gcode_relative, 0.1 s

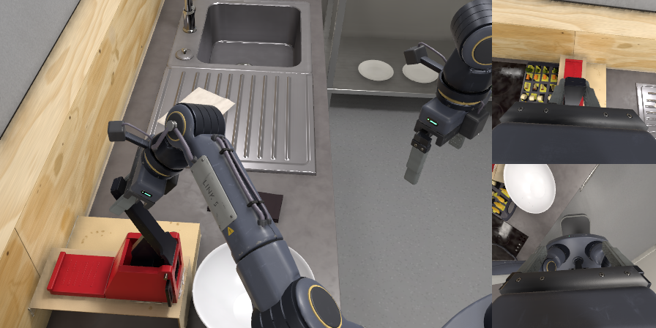R 309 6 1388, 0 0 -100, 0 -100 0, 110. L 646 395 1284, 44 45 -78, 71 -70 0, 32. Camera 74 616 1970, 52 -46 -72, -66 -75 1

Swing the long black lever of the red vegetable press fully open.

T1 G91 G1 X0.0 Y0.1 Z0.0
T2 G91 G1 X-16.0 Y-15.8 Z2.8 A-0.8 B0.8 C-0.2 S25.9
